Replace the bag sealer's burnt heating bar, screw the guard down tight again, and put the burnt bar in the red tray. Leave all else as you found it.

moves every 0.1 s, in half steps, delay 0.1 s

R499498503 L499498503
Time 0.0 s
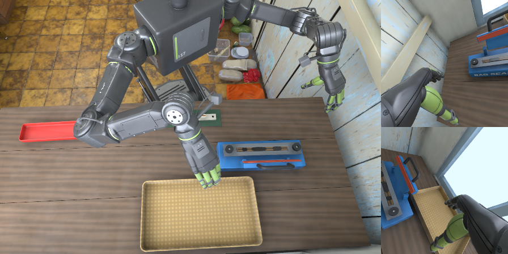C567 R513670291500600500558500419096t515488623i521606624m504606625r487607622l472604602e431658312 L614678352500600501443499582096t515512623i521394624m504394625r487393622l472396602e616669435

hold
Li501500500r500511501l500502501
Li502500500m501500500r500542494l502524507
Li502500500m502500500r502563467l506554496
Lr503550448l507560468
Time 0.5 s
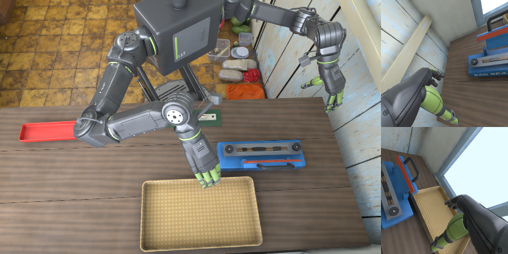C567 R513670291500600500558500419096t515488623i521606624m504606625r487607622l472604602e431658312 L614678352500600501443499582096t515512623i522395624m505394625r487424620l473412608e616669435

Ll505538455
Ll501511465
Ll500500486
Lr500499495l500499494
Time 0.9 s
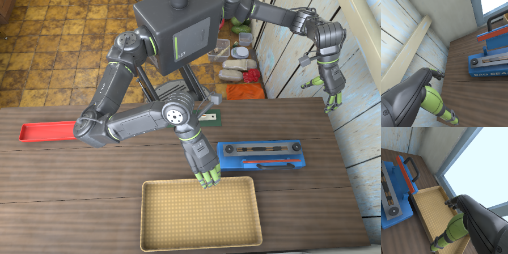C567 R513670291500600500558500419096t515488623i521606624m504606625r487607622l472604602e431658312 L614678352500600501443499582096t515512623i523394624m506394625r490461570l478462563e616669435

hold
Ri501500500r500489501l500498501
Ri502500500m501500500r500458494l502476507
Ri502500500m502500500r502437467l506446496
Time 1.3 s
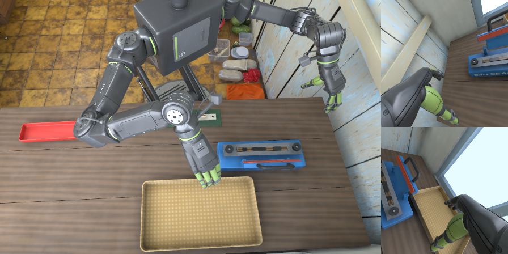C567 R513670291500600500558500419096t515488623i522605624m504606625r487599622l472602603e431658312 L614678352500600501443499582096t515512623i523394624m506394625r490460566l479461560e616669435

Rm502500500r503450448l507440468
Rl505462455
Rl501489465
Rl500500486
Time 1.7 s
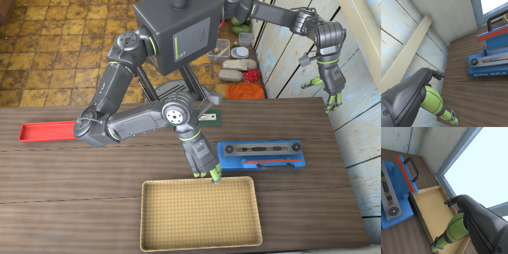C567 R513670291500600500558500419096t515488623i523606624m506606625r490539572l479537570e431658312 L614678352500600501443499582096t515512623i523394624m506394625r490460566l479461560e616669435

Rr500501495l500501494
B495498495
B483493484
B470487471
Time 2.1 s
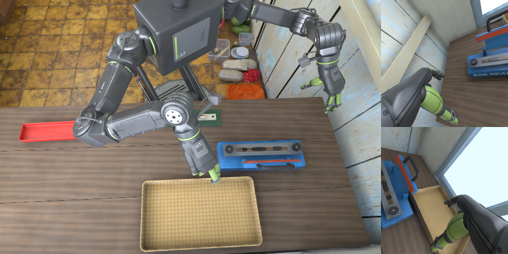C567 R511670291500600501557501418096t515488623i523606624m506606625r490540567l478539560e430658313 L613679352499600501444499583096t515512623i523394624m506394625r490460566l479461560e616669435

B463484464
B466486467
B478491479
hold
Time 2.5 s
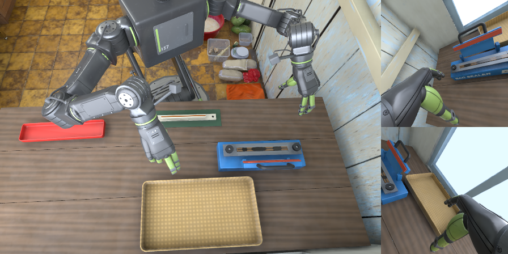C567 R482669300501600500549499413096t515488623i523606624m506606625r490540566l479539560e406657327 L590677350501600500452500588096t515512623i523394624m506394625r490460566l479461560e603669432

hold
L510506494
hold
hold
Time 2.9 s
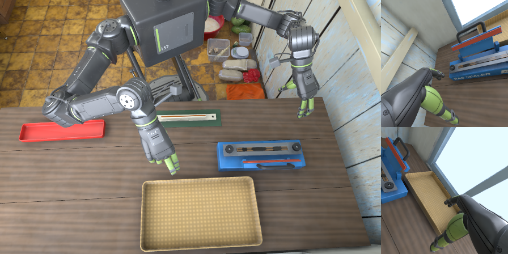C567 R484670298500600501549501413096t515488623i523606624m506606625r490540566l479539560e404658329 L592679348499600501452499588096t515512623i523394624m506394625r490460566l479461560e602669431

hold
hold
hold
hold
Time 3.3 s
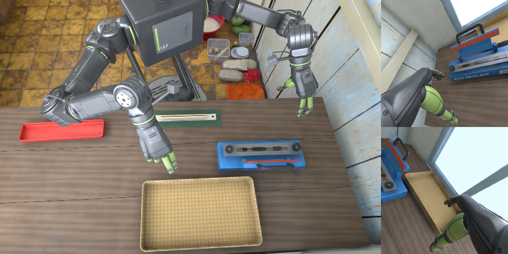C567 R483670299500600500549500413096t515488623i523606624m506606625r490540566l479539560e404658329 L590678349500600501452499588096t515512623i523394624m506394625r490460566l479461560e602669431

hold
R516504509500504500500t500510501i500486501m500489500 L503502486500506500500t500490501i500514501m500511500
R538512515500510500500t500512501i500485501m500488500 L511510468500514500500t500488501i500515501m500512500
R563520518500516500500t500514501i501487500m500488500 L518518448500524500500t500486501i501513500m500512500
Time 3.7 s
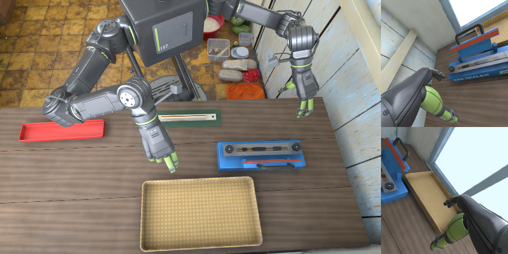C567 R485671300500600501547500412090t515493624i523597626m506600625r490540566l479539560e405658329 L591679346500600501455499589090t515507624i523403626m506400625r490460566l479461560e601669430

R577524521500518500500t500512500i501489500m500488500 L524522435498528501500t500488500i501511500m500512500
R585528524498520501500t500512500i500488500m500488500 L525524428497530499500t500488500i500512500m500512500
R586528528498522501500t500512500i500488500m500488500e588494489 L524524426497532499500t500488500i500512500m500512500
R586528528500522500500t500511500i500489500m500488500e588482495 L522522427497532499500t500489500i500511500m500512500
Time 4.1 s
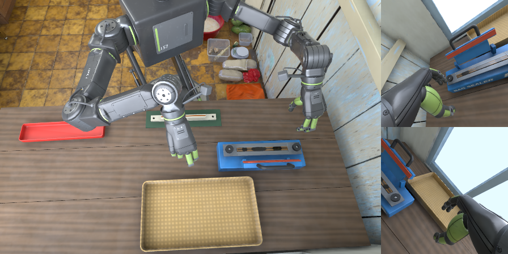C567 R505677305500600500532500405055t515511624i524579625m506583625r490540566l479539560e425657325 L597685330499600501478499598055t515489624i524421625m506417625r490460566l479461560e597671420

R586528528499522498500t500510500i500495500m500490500e589474501 L519520434497528499500t500490500i500505500m500510500
R586530528499522498500t500502500i500496500m500495500e591476507 L515516451497522499500t500498500i500504500m500505500
R586528526500522500500t500502500i500499500m500497500e591476513 L510508466497516499500t500498500i500501500m500503500
R581528524500520500500t500502499i500497499m500498499e589480518 L505502485t500498499i500503499m500502499
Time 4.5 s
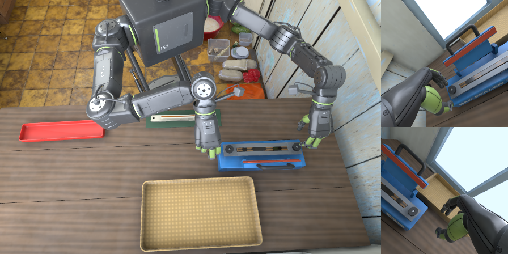C567 R524684311500600501516501401040t515518625i524573625m506574625r490540566l479539560e445652326 L601689318500600500495500600040t515482625i524427625m506426625r490460566l479461560e592669411

R573524522497518499500t501515497i499492498m500492498r500500498l501501498e584488522 L500498496t501485497i499508498m500508498r500500498l500499498
R555516519497514499500t500505499i500497499m500497499r500500499l500500499e566490521 L498496501t500495499i500503499m500503499r500500499l500500499
R536510514500510500500t501513497i499495499m500494498r500500498l500501498e543486517 Lt501487497i499505499m500506498r500500498l501499498
R517504506t499494501i500505501m500504501r500500501l500500501e519488510 Lt499506501i500495501m500496501r500500501l501500501
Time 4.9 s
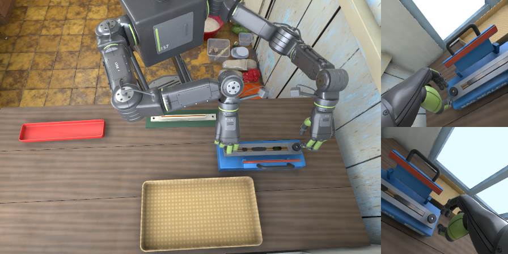C567 R536689315499600500505500400026t516527623i523567624m506568624r490540565l479539559e457650330 L601689318500600500496500600026t516473623i523433624m506432624r490460565l478461559e591669411

Rt499493502 Lt499507502l500500501
hold
hold
hold
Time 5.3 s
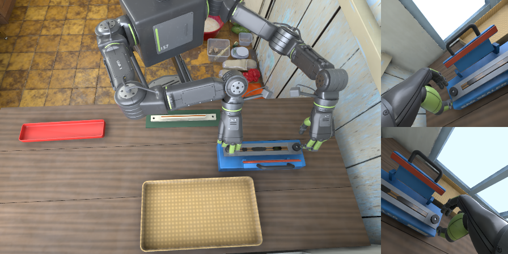C567 R537689315499600500504500400035t515522624i523572625m506572625r490540566l479539559e460648331 L601689318500600500495500600035t515478624i523428625m506428625r490460566l478461559e591669411

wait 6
R496496501 L496494501
L494494502
R496496501
hold
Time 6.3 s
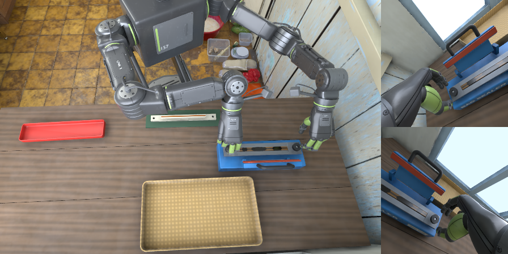C567 R537689315499600500504500400036t514521625i523572625m506572625r490540566l479539560e460648331 L601689318500600500496500600036t515479625i523428625m506428625r490460566l478461559e591669411

hold
R499504498499514498500 L497504499500512500500
R500512496499530498500e526496511 L498512494500524500500
R504520494500546500500e544480524 L498520490500534500500
R505524491500556500500e556478532 L497526488499540498500
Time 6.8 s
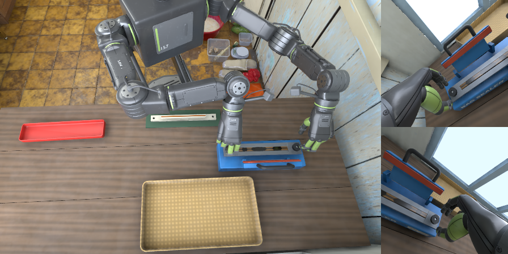C567 R538691314500600500489500401036t514521625i523572625m506572625r490540566l479539560e465646333 L601691317500600500507500600036t515479625i523428625m506428625r490460566l478461559e590669409

R506530493500558500500e558496533 L496532491499544498500
R502536495500554500500 L495534493500542500500
R499534498499542498500 L497532497500532500500
R496528500499528498500 L496528500501520497500
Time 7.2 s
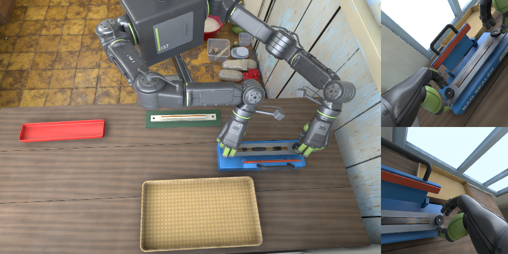C567 R539697313500600500453500412036t514521625i523572625m506572625r490540566l479539560e474646338 L601697315499600500535500594036t515479625i523428625m506428625r490460566l478461559e586667404

R496514501500514500500 L496514501499510498500
hold
hold
hold
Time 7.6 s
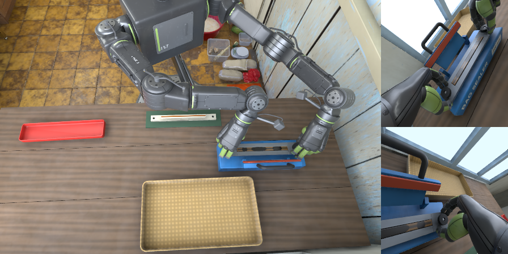C567 R539701313500600500442500419036t514521625i523572625m506572625r490540566l479539560e477649340 L601702315500600500544500590036t515479625i523428625m506428625r490460566l478461559e584668402

Rt501506500i500496501m500496501 Lt500494500i500504501m500504501
L496498501502498499500
R498498501500498500500t501507500i500495500m500495500 L497498503502496499500t500499500i500505500m500505500
R497500499500496500500t500506499i500493499m500499499 L499498503500496500500i500507500m500506500
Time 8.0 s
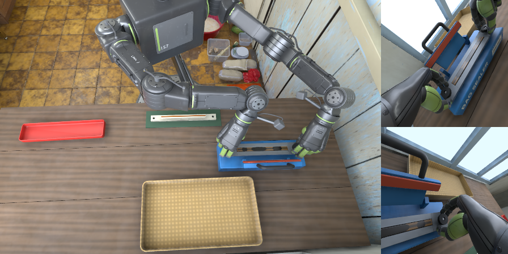C567 R539701313500600500442500418029t515525625i523569626m506569626r490540566l479539560e477649340 L601701315500600500543500590028t515474625i523431626m506431626r490460566l478461559e584667402

R498500501500490500500t500505500i500493500 L499500503500492500500i500507500m500501500
R499498503500484500500t500501500i500499500m500499500 L499500503500486500500t501493499i500503499m500503499
R499498503500474500500t501511497i499495498m500494498r500500499l500500499 L500500504500474500500t502482496i499507497m500507497r500500498l501500498
R498500501500462500500t502521493i499489496m500489496r500500497l500500497 L500500504500460500500t503473491i498512495m500512494r500500497
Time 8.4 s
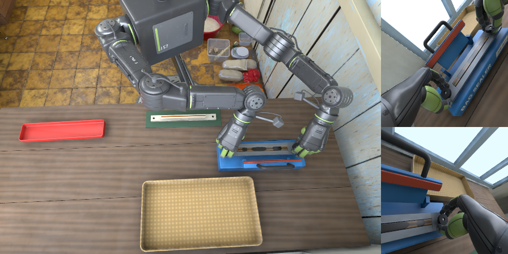C567 R539701312500600500450500413025t516528625i524567626m506569625r490540566l479539559e475649339 L600701314500600500535500594025t515473624i524434626m506433626r490460566l478461559e585669403

R498498501500440500500t502528489i498485495m500486495l501500497 L499498503502438499500t503474490i498513495m500514494l501500497
R497498499499420498500t502526490r500500497 L501498502502420499500t503475491i498515495m500515494r500500497
R497498497499408498500t502526490i498485495r500500497l501501498 L500498500500410500500r500500497l501500498
R497496497498410501500r500500497l500500498 L501498502498410501500m499515494r500500497l500500498
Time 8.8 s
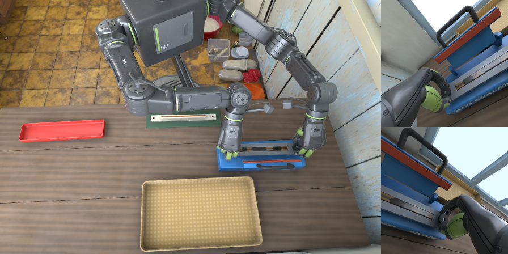C567 R539701313500600500497500400021t516529624i523565625m506567625r490540563l479539556e464647333 L600702315500600501487499599021t515470624i524435625m507433625r490460562l479461556e589674409

R497496499498442501500r500500497l500500498 L501496502499440498500r500500497l500500498
R499496498499478498500i498487496r500500497l500500498 L501496502499476498500
L501496502500494500500r500499497l500499498
Rt501528489r500501498l500501498
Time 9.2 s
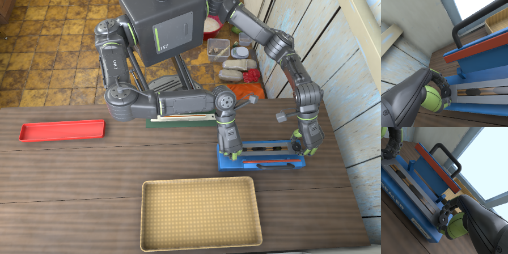C567 R539701313500600500533500405021t517529624i523565625m506566625r491540559l479540553e453646329 L600702314500600500452500588021t515470624i525435625m506434625r491460559l479460553e589675409

hold
Lt503474491r499499499l500499499
Rt500522492i499489497m499490496r500501499l500501499 Lt503479493i498511497m500511496
R497498499t500509498i500496499m500496499r500500499l500501500 L501498502t501492498i499504499m500504499r500500499
R498498501t500499500i500501500m500501500r500500501l500500501 L501500502t500501500i500499500m500499500r501501500l500501501
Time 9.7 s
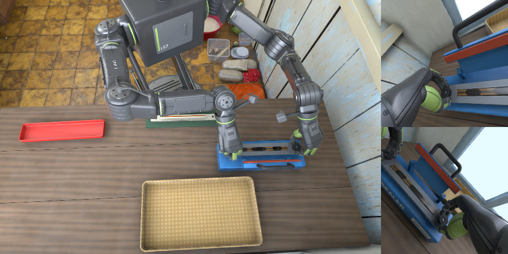C567 R538701313500600500532500405022t516529624i524565625m506566625r491541557l478541552e453646329 L600702314500600500452500588022t515471624i525435625m506434625r490458557l478459552e589675409

R498500501t500497500i500503500m501503500r500499501l500499501 Lt500503500i500497500m500497500
Rt500496500i499505500m500505500 L501500502500504500500t500504500i500495500m500496500
Rt500491500i500509500m500509500r500500502l500500502 L500500500500532500500t500509500i499491500m500492500r499500503l501501502e507494506
Rt499490500i500506500m500505500r500498503l500500502 L499500503500560500500t499510500i499494500r499501504l501502503
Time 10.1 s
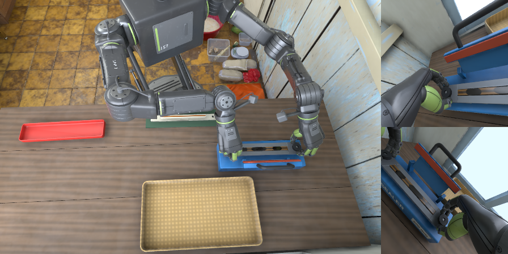C567 R538702313501600500532500405033t516524624i523571625m506572625r491540559l478540553e453647329 L601702314500600500461500592031t516475624i525429625m506429625r491459558l478460553e590675410

Rt499493500i501504500r499500506l501499505 L500500511492550497500t499510500m500494500r499500507l500501505
Rt499499500i500503500 L503502518483522496500t500502500r500500505
Rl501499504 L510500520487504499500m500497500l500499503
R497498503t500502500i500502500r500500502l500500502 L517498517494500500500t500498500r500500502
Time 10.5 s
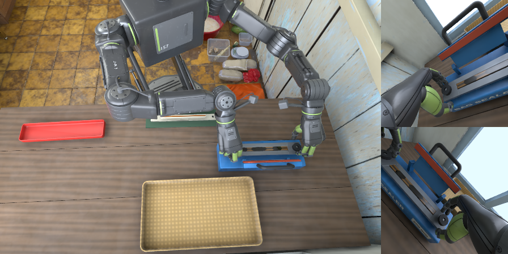C567 R539702313501600500532499405042t515518624i523575625m507575625r490540564l479539558e453647329 L602702317502600492482508598044t515482624i524423625m506423625r490460564l478461558e593678417

R498498512492500497500 L520498522i499503500m500502500l501500501
R502498521483500496500i500499500r500500501l500500501 L516496535i499505500
R509498522486500497500 L501496540m500503500
R516498519 L481498540i499510499
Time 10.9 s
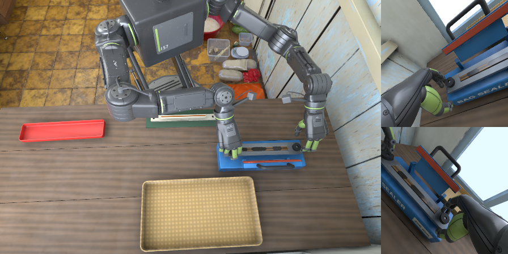C567 R539702315502600492532492405041t515519624i523575625m506575625r490540566l479539559e453646329 L606702322502600491482509598045t515481624i524418626m506425625r490460566l479461559e595679421

R515498526 L463496526i500512498
R510498535m500497500 L450496509i501511498
R494498539m500495499 L448498495
R478500537m499492499 L454498486i502499501
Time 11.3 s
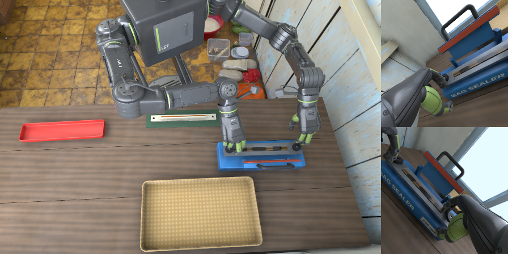C567 R542702321503600491532491406043t515519624i523575625m507580626r490540566l479539560e457646330 L600702326502600491481509598037t515481624i523432624m505427625r490460566l479461559e597681426

R463500521m498491498 L459502473i501495501
R455500501m498491498 L469502459m502493502
R453502484m498496499 L490504454i500496500m502487504
R457504478 L515508457m502483506
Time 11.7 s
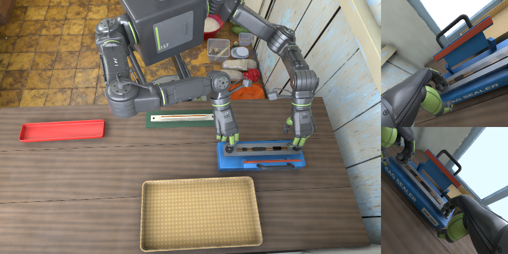C567 R534701324503600491532490406037t515519624i523574625m506569624r490540566l479539560e451645329 L593701320502600491482510598034t515481624i524427625m506438621r490460566l479461559e594680419

R473502470m499502501 L536508477m501480507
R488502459m500504501 L548508496m500483504
R503502460i501507502m501504501 L541500505i500500501
R518502465i502513503 L534498510m499498500
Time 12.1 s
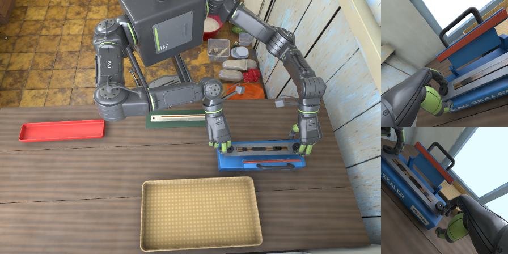C567 R530701318503600491532491406033t515519624i522562623m505572625r490540566l479539560e447645328 L600702317501600491482509598045t515481624i524425625m508417627r490460566l479461559e593679417

R532502479i503519504 L530498520m499507498
R544500498i504520503 L524498533m499509498
R546498512i503511500 L506498543i498507499e520502539
R535496516i500500499 L484498545i498511499m500503500
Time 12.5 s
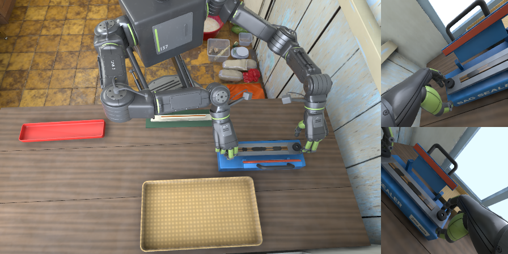C567 R537702314503600492531491405043t515519624i525581626m506574625r490540566l479539560e451646328 L605702321502600491482509598046t515481624i524418626m506423625r490460566l479461559e595679420

R523496525i499494499 L462496528i499512498
R513496533i499493500 L452494508i501507499m500501500
R499498535m500496499 L450496494
R484500536m499493498 L455500485i502498501
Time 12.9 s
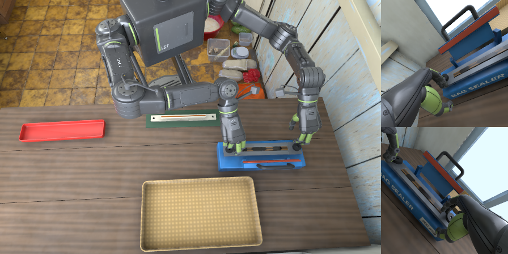C567 R542702321503600491532491406044t515519624i524575626m507580626r490540566l479539560e458646330 L599701326502600491481509598037t515481624i523430625m505429625r490460566l479461559e597680426

R468498528i500499500m499491498 L459502473i501497501
R454498510 L469504461i500496500m502491502
R454500492 L490506454i500497500m502486504
R460504481m499500500 L516508459m502481505
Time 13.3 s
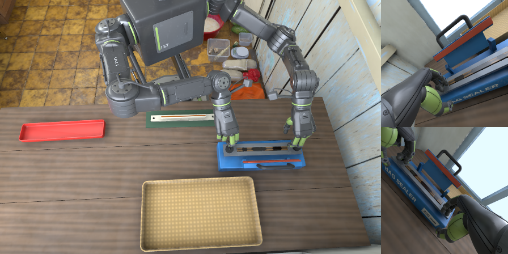C567 R536701325503600491532490406038t515519624i524575626m507570624r490540566l479539560e454645329 L593700321502600490482510598034t515481624i524427625m506438621r490460566l479461559e595680421

R472502472m499502501 L539508478m501479506
R481500462m500503501 L546506497m500484503
R496500458i500507501 L539498506m499494501
R512500459i501513501 L533496508m499503500
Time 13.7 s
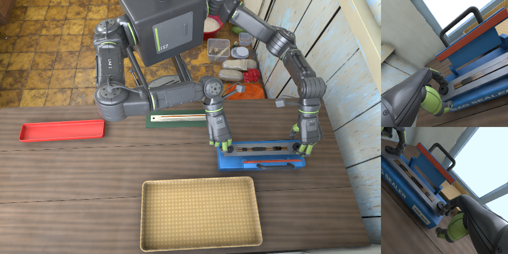C567 R530701319503600491532491406033t515519624i523562623m506573625r490540566l479539560e447645328 L600702317501600491482509598046t515481624i524424625m508417626r490460566l479461559e593679417

R528500472i502520503m500501500 L530496520m499508499
R542502487i503525504 L522498534i498505500m499509499
R548500507i503518502 L506498543i498508499
R536496516i502504500 L485498545i498512499
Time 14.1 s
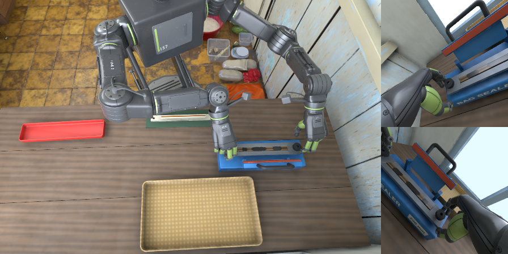C567 R538702314502600492531491405044t515519624i524582626m506574625r490540566l479539560e452646329 L606702322502600491482509598045t515481624i523417626m506425626r490460566l479461559e596679422

R525494525i500494500 L462496530i500513499
R517496532i499491500 L452494508
R503498535 L450498494e497498493
R491500538m500493499 L456500487i501498500
